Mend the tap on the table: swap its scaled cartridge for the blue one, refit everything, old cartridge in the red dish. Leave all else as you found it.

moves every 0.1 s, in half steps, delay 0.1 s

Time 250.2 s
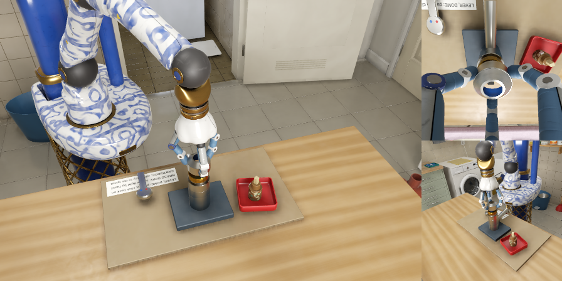C541 R489651400500600500597500476048t500469646i528517647m473516646e432568455

R498500500500500500500
hold
hold
R498502500
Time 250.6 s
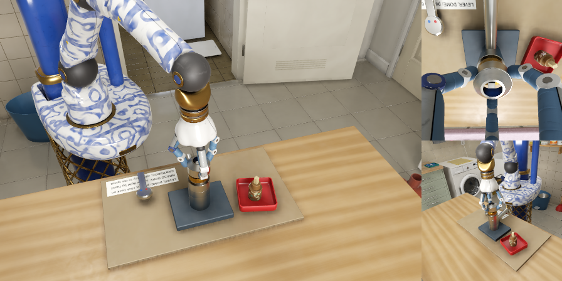C541 R489652400500600500597500476048t500469646i528517647m473516646e432568455

R498508498i463476475
R498516498
R500524500
R500528500
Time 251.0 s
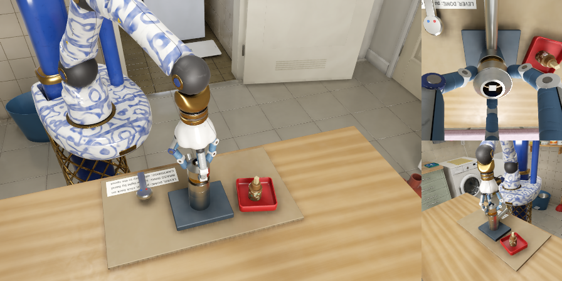C541 R488654400500600500597500476048t500469646i529516647m473516646e432569454

R500526500
R500514500
R500504500
hold
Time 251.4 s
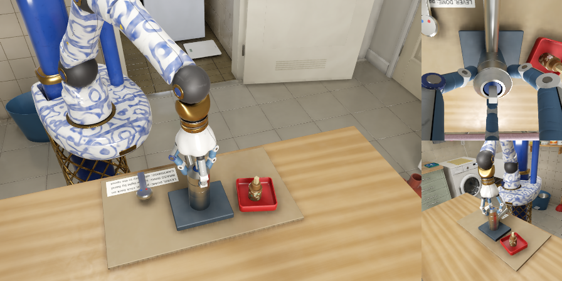C541 R488659400500600500597500476048t500469646i529516647m473517646e433570453

hold
R500510500t500535481i457474467m541475469
R500518500t500537480i456474465m542474467
R500524500i455474465m542474467
R500528500t500537479i456475467
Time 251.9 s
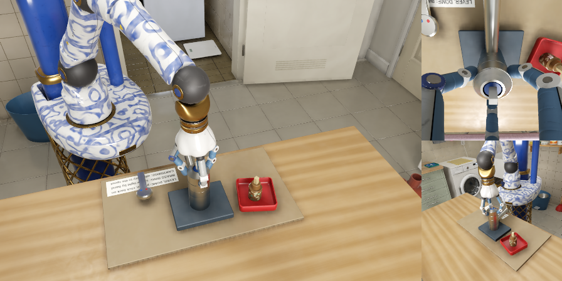C541 R488659400501600500597499476047t500469646i529516646m474516646e433570453

hold
R502526500
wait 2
R502508500
R502494500
R502494500
